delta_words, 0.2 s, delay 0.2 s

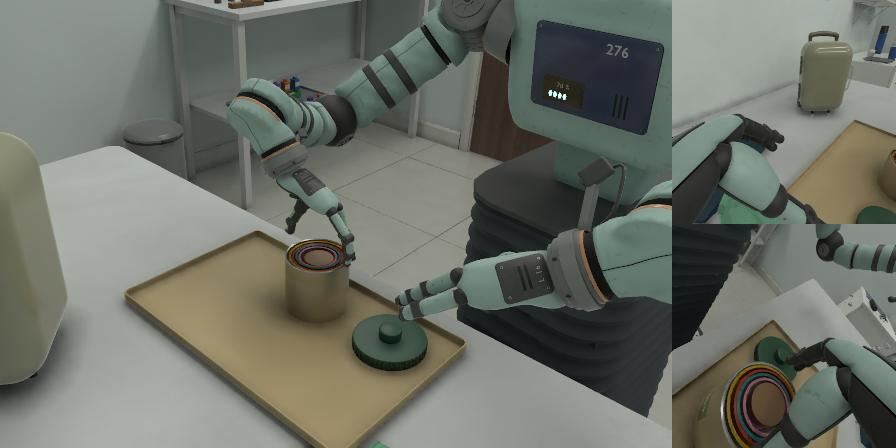R -11 462 765, 0 100 3, 78 2 -63, 81, tips 13 -17 100, 18 93 103, 3 96 102. L 120 346 486, -25 70 66, 93 0 36, 81, tips 13 10 103, 18 -89 104, 3 -90 105. Base. Camera 573, 1 49 87, 100 -3 0

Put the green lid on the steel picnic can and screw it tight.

R up 38 close 6t500512504i500486502m500487503 L right 0 B500500500
